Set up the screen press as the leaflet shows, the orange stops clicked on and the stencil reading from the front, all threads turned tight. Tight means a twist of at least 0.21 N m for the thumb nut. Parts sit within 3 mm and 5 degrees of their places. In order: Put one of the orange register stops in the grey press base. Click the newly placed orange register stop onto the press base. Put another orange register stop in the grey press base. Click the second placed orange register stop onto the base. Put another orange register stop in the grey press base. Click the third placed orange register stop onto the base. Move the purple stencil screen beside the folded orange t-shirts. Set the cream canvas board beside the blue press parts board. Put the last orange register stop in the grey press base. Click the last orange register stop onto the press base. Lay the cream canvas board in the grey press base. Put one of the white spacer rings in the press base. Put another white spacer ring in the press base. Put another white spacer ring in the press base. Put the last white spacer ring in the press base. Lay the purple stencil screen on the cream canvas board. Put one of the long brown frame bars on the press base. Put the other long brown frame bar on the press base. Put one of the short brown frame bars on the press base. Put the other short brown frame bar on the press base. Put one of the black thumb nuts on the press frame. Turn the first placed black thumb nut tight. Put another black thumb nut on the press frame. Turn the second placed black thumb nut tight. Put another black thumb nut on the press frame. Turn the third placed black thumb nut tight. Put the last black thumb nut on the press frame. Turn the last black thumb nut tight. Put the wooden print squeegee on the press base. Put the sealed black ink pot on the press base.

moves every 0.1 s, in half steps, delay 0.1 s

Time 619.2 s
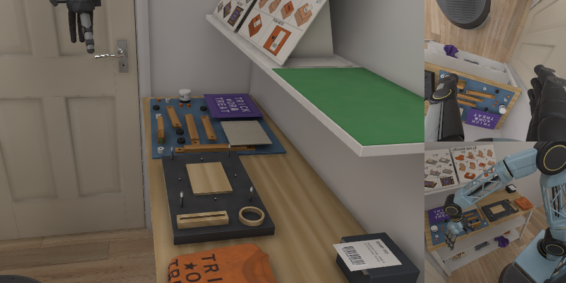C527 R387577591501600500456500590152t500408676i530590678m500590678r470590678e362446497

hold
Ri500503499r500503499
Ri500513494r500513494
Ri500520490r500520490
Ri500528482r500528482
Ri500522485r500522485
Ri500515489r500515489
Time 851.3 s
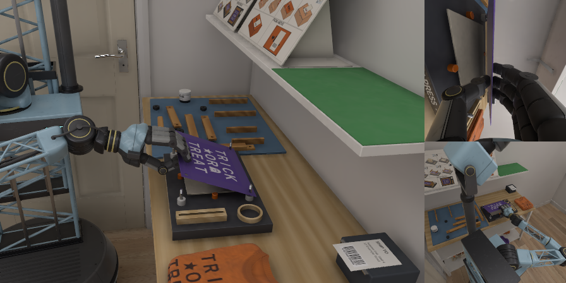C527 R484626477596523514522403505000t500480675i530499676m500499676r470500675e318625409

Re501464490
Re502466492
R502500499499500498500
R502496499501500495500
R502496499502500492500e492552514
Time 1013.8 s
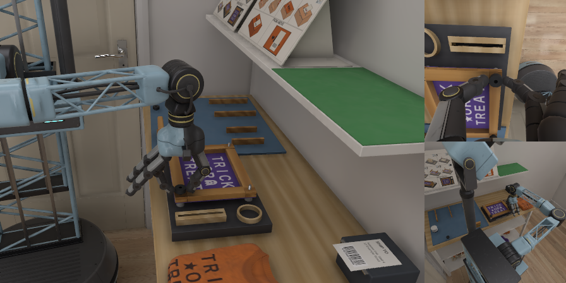C527 R484635450501600499402500479027t500475676i530624657m500525678r470624657e375571410

Rt500505498i500495504m500491497r500495504
Rt500510496i500493506m500484494r500493506
R500500500500506500500t500512496i500492506m500481493r500492506
R500498500500534500500t500512496i500492506m500481493r500492506e503500501
R500498500500566500500i500492506r500492506
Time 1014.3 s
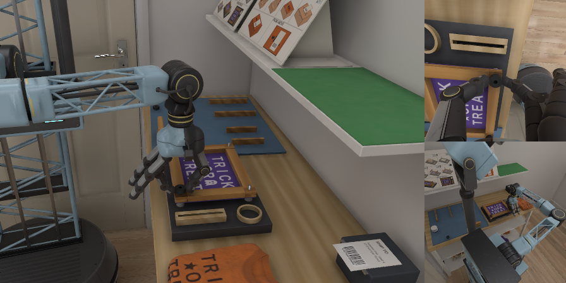C527 R484635450501600499402500481022t500477675i530617663m500523677r470617663e375571410

R498498501500580500500t500512496i500492505r500492505e501488502
R499498503500582500500i500492505r500492505
R501500502500582500500i500492505r500492505e501490502
R501498502500582500500i500492505r500492505
R500498500500582500500i500492505r500492505e499484503
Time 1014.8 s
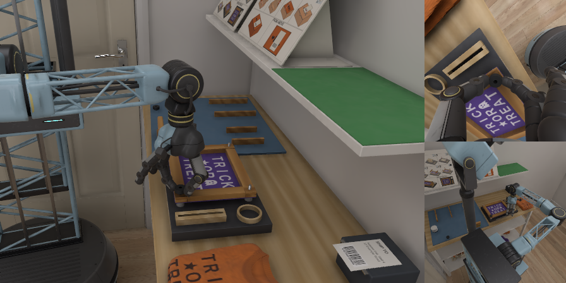C527 R484635450500600498415501553022t500477675i530606671m500522677r470606671e375568410

R499498503500582500500i500492504r500492504e498490501
R501498502502582499500
R501498502502582499500e499482503
R501498502500582500500i500497501r500497501e502486503
R501498502500582500500
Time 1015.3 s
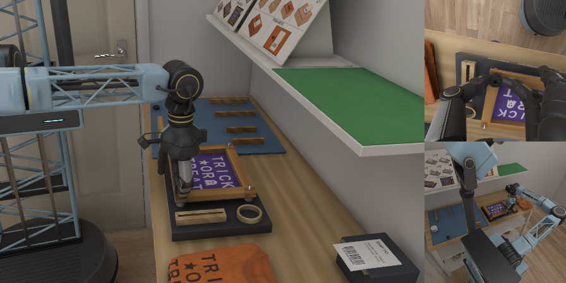C527 R484635450500600499476501597022t500476675i530597675m500522677r470597675e375564411

R501498502500582500500e500480504
R501498502500582500500e503482505
R503498501500582500500e503482505
R503498501500582500500e500482504
R503498501501582497500t500512496m500483494
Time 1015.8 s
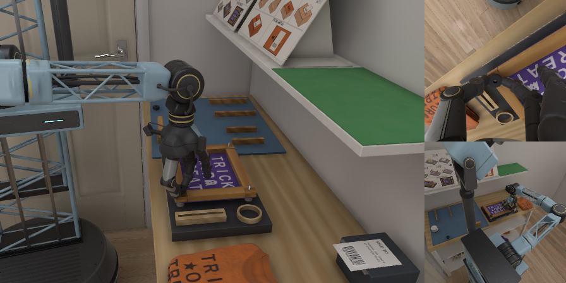C527 R484635450500600498550502586022t500476675i530595676m500522677r470595676e375559412

R503498501501584497500e500482504
R503498501500584500500
R503498501500582500500t500511496m500485494e501480506
R503498501500582500500m500486495
R502498499502582499500e499480505
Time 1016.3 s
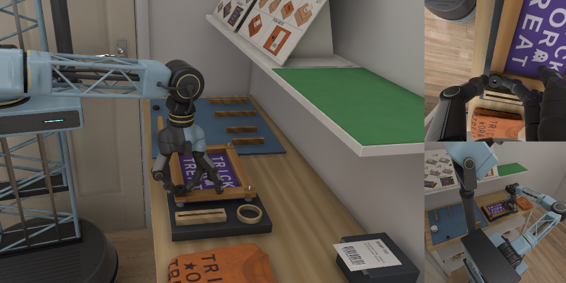C527 R484635450500600498596501526022t500476676i530595676m500521677r470595676e375553413

R502498499499582498500e499478505
R502498499499582498500m500487495
R502498499500584500500e501474509
R502498499502586499500
R502498499499586498500e499474510
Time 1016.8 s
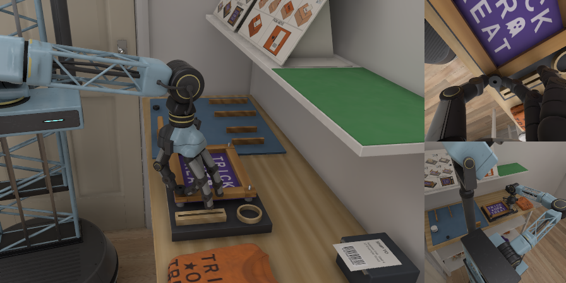C527 R484635450499600499587500451022t500476675i530595676m500521677r470595676e375546416

R500498500499586498500t500512496m500485495
R502498499500586500500e503472512
R502498499500586500500
R500498500500586500500e504470514
R500498500499586498500e501472513
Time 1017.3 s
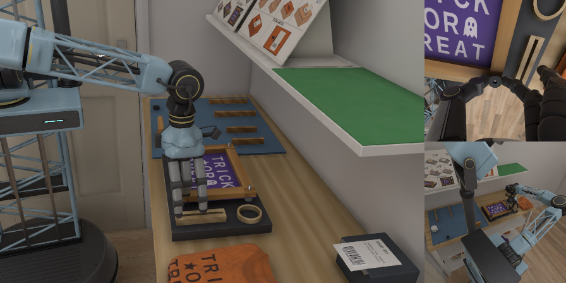C527 R484635450500600499525499403022t500476675i530595676m500522677r470595676e376538419

R500498500499586498500
R500498500500584500500t500510497m500486495e504466519
R500498500500584500500t500509497e505470516
R500498500500586500500t500506498m500490497
R500498500500586500500t500502499m500497499e506466522
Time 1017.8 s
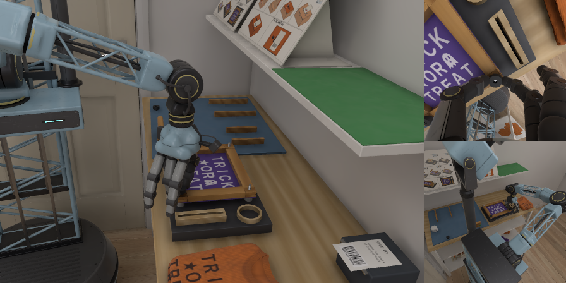C527 R484635450500600499448499415023t500476675i530595676m500522678r470595676e377530424

R500498500500586500500t500499500m500501500e505470520
R499498498499564498500
R498498501500528500500t500499500
Rt500499500m500501500
R499500498500500500500t500496500m500503500
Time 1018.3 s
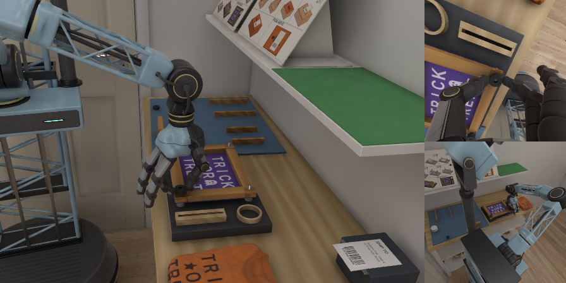C527 R484635450500600499412499453026t500475676i530595676m500524678r470595676e379523428

R500500500t500496500m500504500
Ri500502499m500503500r500502499
Ri500515492r500515492
R500498500500476500500t500499500i500520489r500520489
R500496500500442500500t500499500i500517490r500520488e492524482
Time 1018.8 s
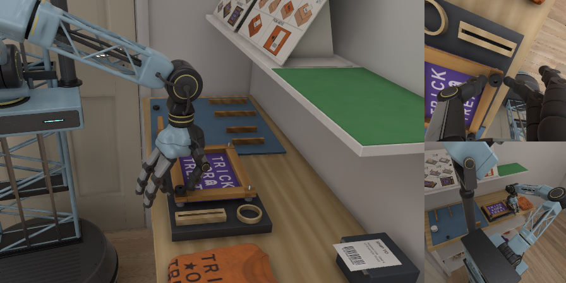C527 R484635450500600499412499452033t500471676i530602673m500528678r470602673e379523429

R499496498500420500500i500515490r500516488
R499498498500416500500i500512491r500511491e490536476
R501498502500414500500i500509493r500508494
R500500500500414500500i500504496e494538478
R500500500500416500500
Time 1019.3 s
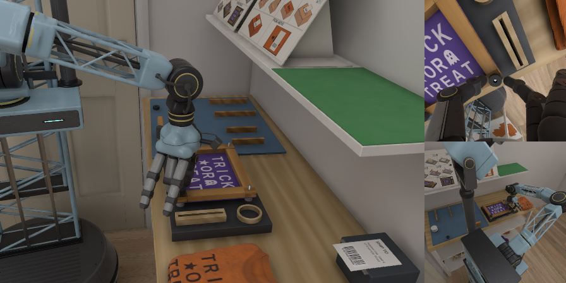C527 R484634450500600498469499405034t500470676i530623658m500528678r470624658e377530423

R500500500500416500500i500502498e496536481
R500500500500414500500i500505496
R500500500500414500500i500505496e497536483
R498500501500416500500i500503497
R500500500500416500500e500530488
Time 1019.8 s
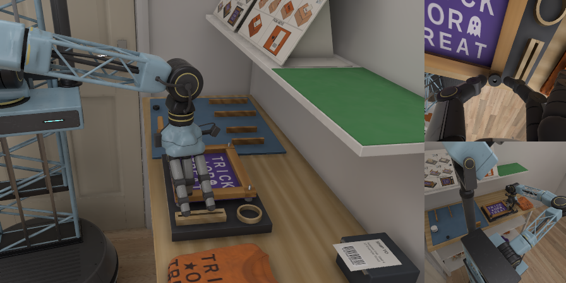C527 R484634450501600499546499411034t500470676i530625656m500528678r470624657e375539418

R500500500498414501500e500530488
R500500500500414500500
R500500500501414502500i500503497e501528490
R500498500500416500500e501530490
R500500500498418501500
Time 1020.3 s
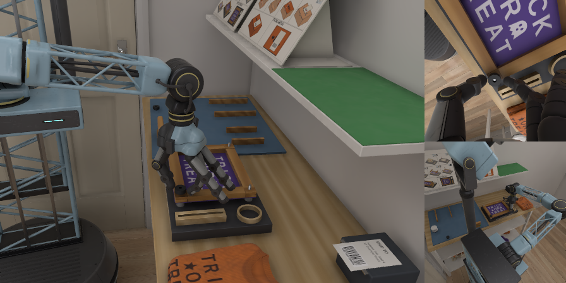C527 R484634450500600499596499472034t500470676i530622659m500528678r470624657e375547415

R500500500498418501500e500524493
R501500502500418500500i500504496
R500502500500418500500e500526493
R498498501500418500500
R498500501500418500500e501524495
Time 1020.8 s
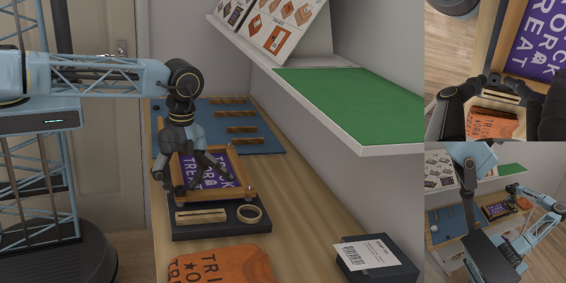C527 R484634450501600499588500547034t500470676i530622659m500528678r470624657e375554413

R500500500498418501500e501524495
R500500500498418501500
R498500501500418500500e502518496
R500500500500418500500e501524495
R500500500500418500500
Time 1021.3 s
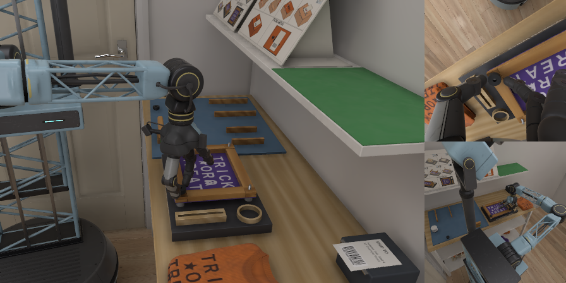C527 R484634450501600499530501595034t500470676i530622659m500528678r470624657e375559412

R501500502498418501500e503516498
R498500501498420501500e502522496
R499500498500420500500
R499498498500418500500e501516497
R498500501500418500500
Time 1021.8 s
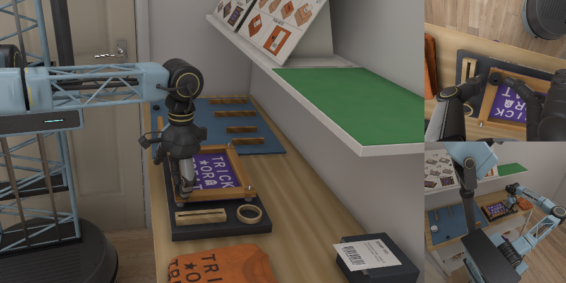C527 R484634450501600498455502589034t500470676i530622659m500528678r470624657e375564411

R501502502500418500500e503518498
R500500500498418501500
R500500500498418501500e504514500
R500500500500418500500t500501500i500503498m500499500
R499502498500418500500t500504500m500495500e502514499
